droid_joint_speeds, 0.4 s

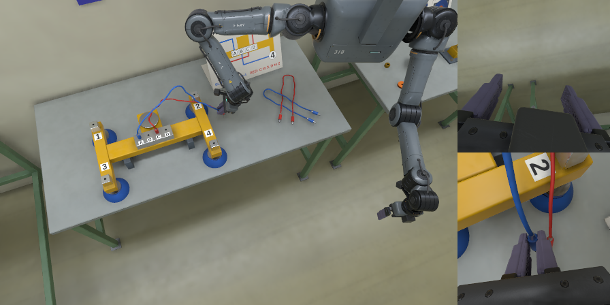R joints 52 93 -114 129 -60 -55 30, 94 -518 103, -11 -48 -87, -99 -7 16, 14. L joints 35 -4 -7 64 4 -99 3, 618 178 137, 0 0 -100, 0 -100 0, 94. Torso joints 533. Base. Camera 911 -497 1335, -43 1 -90, 1 100 1

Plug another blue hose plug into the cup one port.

[0.25, 1.00, 0.29, 0.13, 0.42, 0.54, -0.86, 1.00, 0.01, 0.00, 0.00, -0.01, 0.00, 0.00, 0.00, 0.00, -0.002, 0.000, 0.000, 0.000]
